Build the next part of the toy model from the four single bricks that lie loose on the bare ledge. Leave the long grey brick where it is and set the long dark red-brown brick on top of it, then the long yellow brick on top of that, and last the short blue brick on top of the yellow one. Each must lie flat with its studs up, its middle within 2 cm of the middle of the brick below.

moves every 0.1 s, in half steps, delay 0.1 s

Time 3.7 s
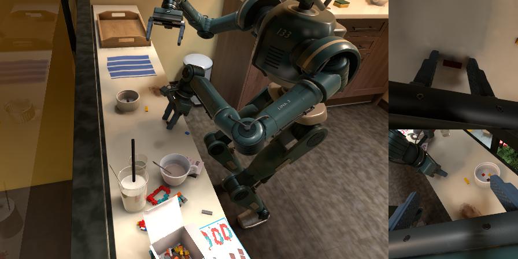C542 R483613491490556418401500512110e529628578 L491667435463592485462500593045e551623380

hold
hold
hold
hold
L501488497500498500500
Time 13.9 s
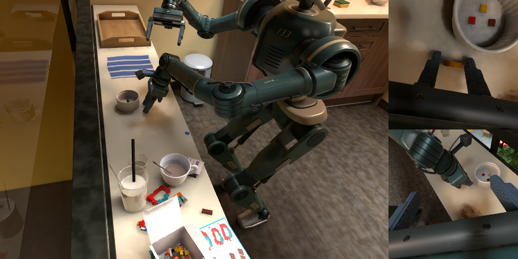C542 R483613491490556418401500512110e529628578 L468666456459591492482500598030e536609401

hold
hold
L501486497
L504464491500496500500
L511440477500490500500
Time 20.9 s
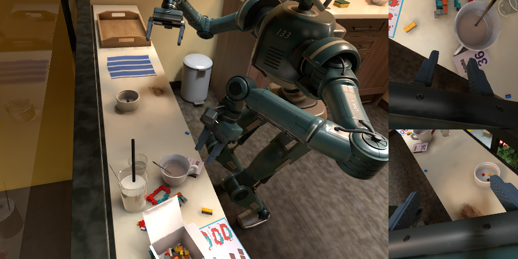C542 R483613491490556418401500512110e529629578 L522640377466591477445501584045e598594343

L494504555501536497500
L493506553499536498500
L493506553500536500500
L492508556502536499500
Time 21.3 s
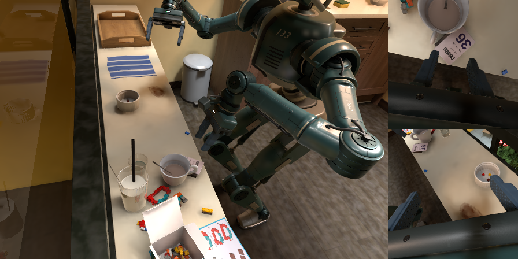C542 R483613491490556418401500512110e529629578 L520641389462592487471502596045e594595343

L492512556502538499500
L491516554502536499500
L491518554502536499500
L491520554502536499500e471502510
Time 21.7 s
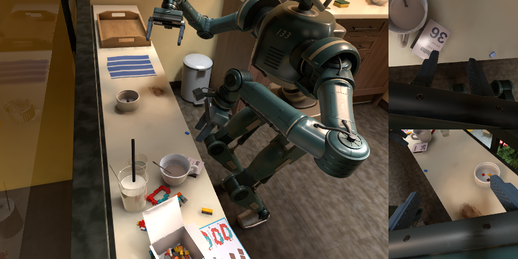C542 R483613491490556418401500512110e529629578 L518644401461592498499501600045e588597345

L491524554500536500500e471506510
L490528552500536500500
L489534553502538499500
L488538551502538499500
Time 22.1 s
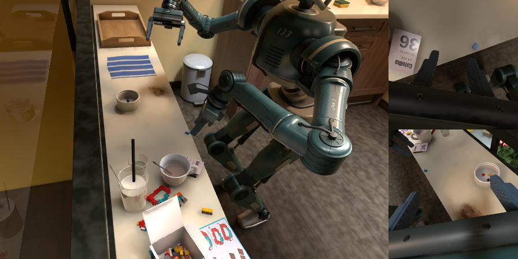C542 R483613491490556418401500512110e529628578 L516649413463592509526501596045e581599348

L489540548500534500500
L489540544500530500500
L491532531500522500500
L496516513501510502500
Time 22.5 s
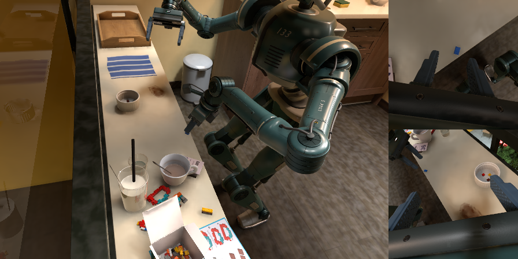C542 R483613491490556418401500512110e529628578 L513658424467593519551501586045e574604352

hold
hold
hold
hold
L490514507501500497480
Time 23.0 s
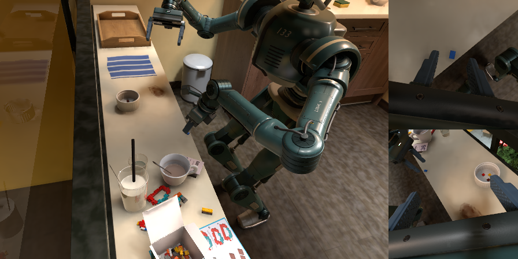C542 R483613491490556418401500512110e529628578 L512660425467592520555501584045e573605353

L481530512
L487534509
L495526503
L498514501
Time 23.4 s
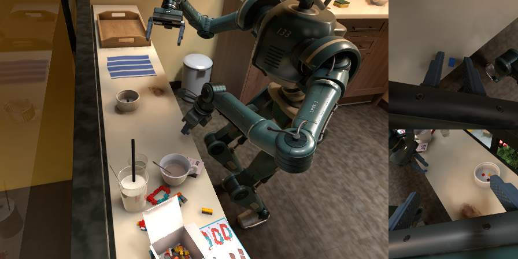C542 R483613491490556418401500512110e529628578 L510665427469593521555500584025e570608355

hold
hold
hold
L500500500500500500483
hold
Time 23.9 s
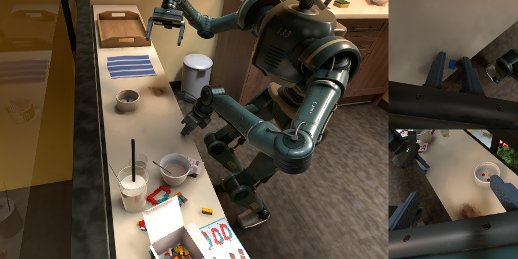C542 R483613491490556418401500512110e529628578 L510667427469593521555500584025e570609355

hold
hold
hold
hold
L500486496
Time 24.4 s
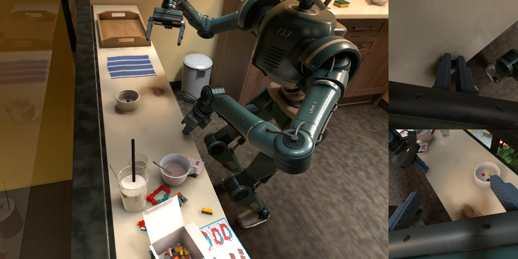C542 R483613491490556418401500512110e529628578 L510667427469593521555500584009e570609355

L504464489500498500500
L507442478500496500500e515464481
L511428463500492500500
L514424448500490500500
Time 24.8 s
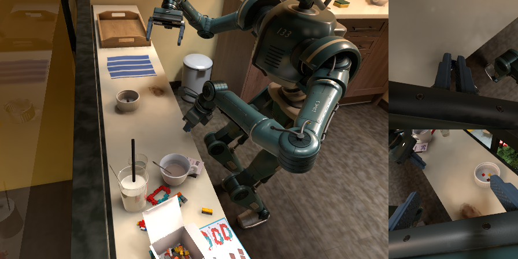C542 R483613491490556418401500512110e529628578 L510659425468593520553500585009e572605353

L519430432500488500500
L523446421500488500500
L525460413500486500500
L529474407500486500500
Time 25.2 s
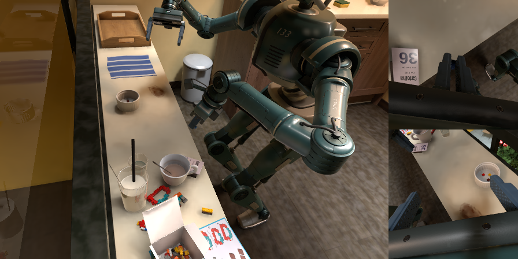C542 R483613491490556418401500512110e529628578 L515644411466592518546500589009e585597346

L530486404500486500500
L529496402499486498500
L529500402499486498500
L529504402500486500500
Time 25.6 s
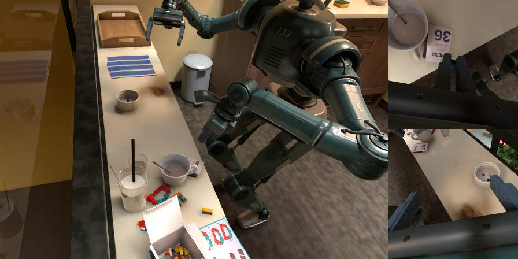C542 R483613491490556418401500512110e529628578 L522640390464592514536500593009e604594342

L529508402498486501500
L526516401498486501500
L524526402500488500500
L519536410500488500500
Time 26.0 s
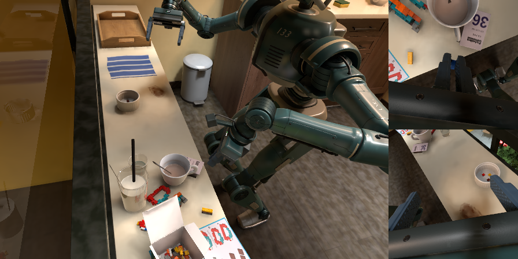C542 R483613491490556418401500512110e529628578 L529643365462592510525500597009e624591343

L514548417499488498500
L509552430499490498500
L503550449500492500500
L501536470498494501500
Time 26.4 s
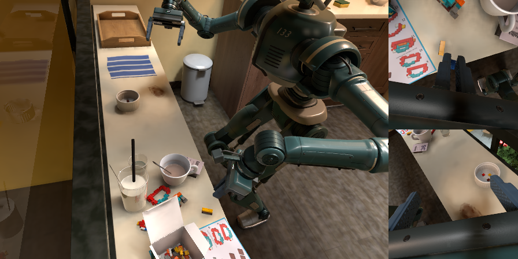C542 R483613491490556418401500512110e529628578 L532653349462592507517500599009e626591344

L499518489
hold
hold
hold
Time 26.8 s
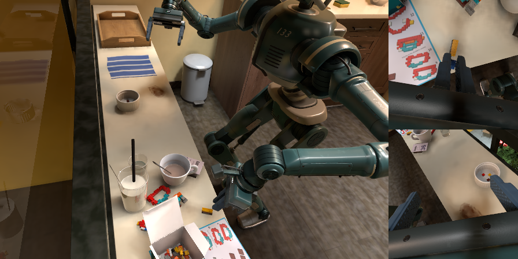C542 R483613491490556418401500512110e529628578 L532657346462592506515500599009e626591344

L487506502
L478512505
L478516505
L481516503
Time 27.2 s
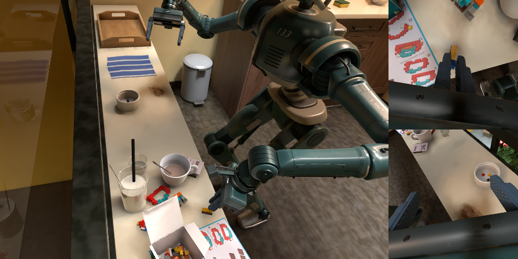C542 R483613491490556418401500512110e529628578 L529659347462592506515500599009e623592343

L487514502
L492514502
L497512499
L499508498
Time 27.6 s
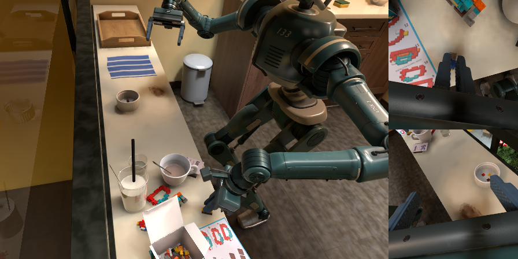C542 R483613491490556418401500512110e529628578 L526662347462592506515500599009e620594343

L500504500
hold
hold
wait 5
L502500499502500499526
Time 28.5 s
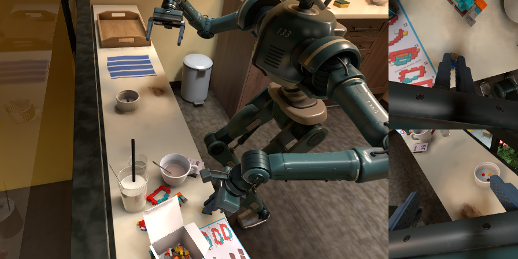C542 R483613491490556418401500512110e529628578 L526663347462592505515500599009e620594343

hold
hold
hold
hold
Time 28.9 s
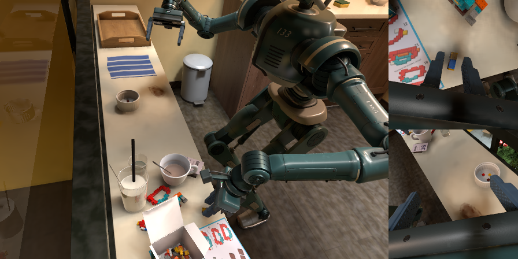C542 R483613491490556418401500512110e529628578 L526663347462592506515500599033e620594343

hold
L500490500
L500470500
L504448504
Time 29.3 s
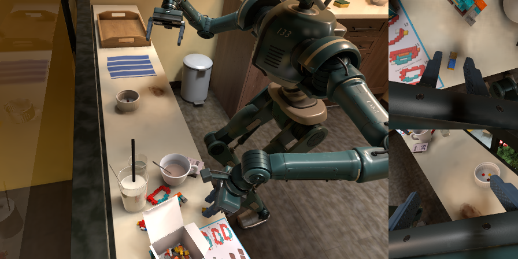C542 R483613491490556418401500512110e529628578 L527661347463593506515500599035e620594343

L513432513
L524426521
L531430527
L532440528500500500500
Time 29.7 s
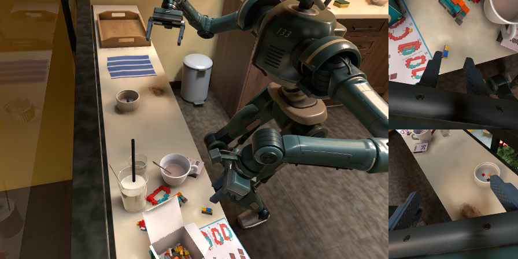C542 R483613491490556418401500512110e529628578 L530646350462592506515500599035e625591343

L529454526
L518472518
L508490507
hold
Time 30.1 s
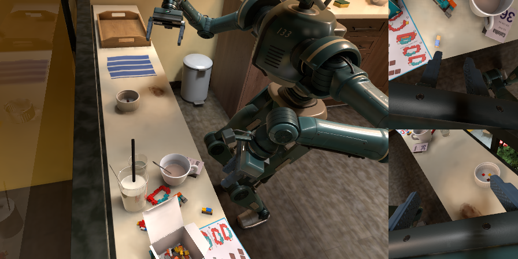C542 R483613491490556418401500512110e529628578 L536638355462592506515500599035e631588345

L500500500
hold
hold
hold
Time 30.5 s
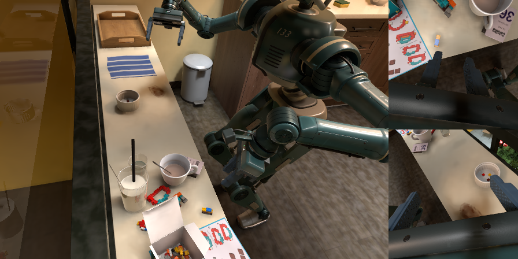C542 R483613491490556418401500512110e529628578 L536638355462592506515500599035e631588345

hold
hold
hold
hold
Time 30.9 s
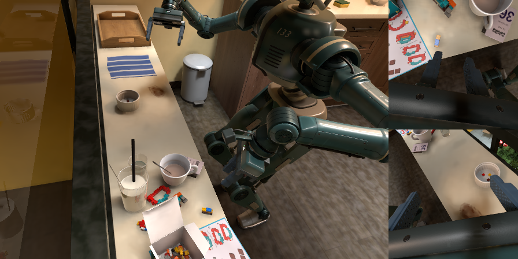C542 R483613491490556418401500512110e529628578 L536638355462592506515500599035e631588345

done
